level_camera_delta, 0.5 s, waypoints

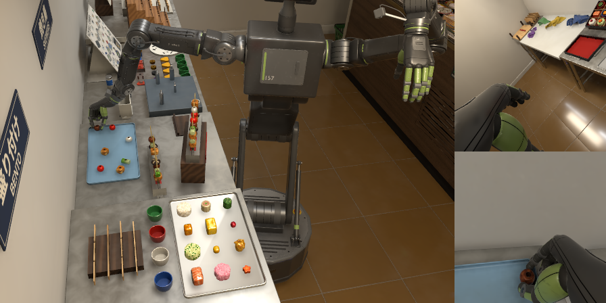R -529 1137 1560, -13 91 -40, -96 -1 29, 12, tips 15 27 125, 15 65 126, 7 44 74, -10 40 66, -21 39 60. L 503 608 1061, 0 100 0, 5 0 100, 96, tips 15 12 123, 21 -106 124, 4 -106 125, -13 -107 122, -28 -104 102. Base. Camera 1161, 2 63 78, 100 -3 0

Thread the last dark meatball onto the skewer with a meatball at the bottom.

R500497500500500500488t501507499i501493499m500500495r500500496l501501496 L499500500 B500500500
